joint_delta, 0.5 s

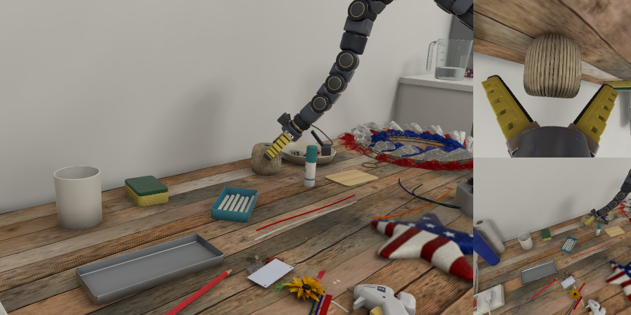R joints 20 19 9 28 -17 -10 -10, 476 -182 57, 65 -12 -75, 19 98 0, 88. Camera 504 891 356, 5 -96 -29, -100 -6 4

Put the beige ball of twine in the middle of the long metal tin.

R486509506490491504509499
